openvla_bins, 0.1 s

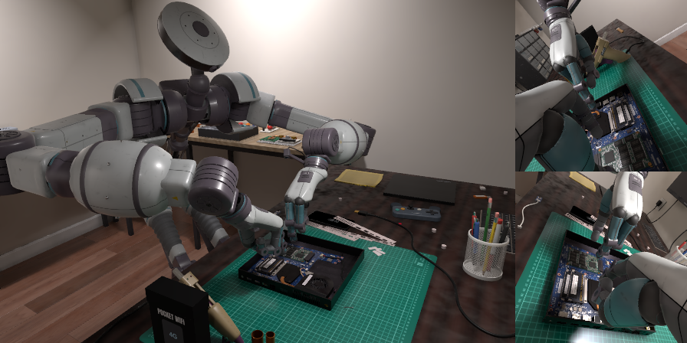R 9 208 817, 4 95 31, 80 -21 56, 0, tips 44 96 117, 40 136 150, 8 50 80. L 106 157 961, -1 98 21, 41 -19 89, 28, tips 21 -24 153, 22 -92 154, 9 -54 93. Base. Camera 1273, -3 -95 -31

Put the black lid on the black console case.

128 128 128 128 128 128 0 128 128 128 128 128 128 128 128 128 130 120 131 120 118 127 61 128 128 128 128 128 128 128 128 128 128 128 128
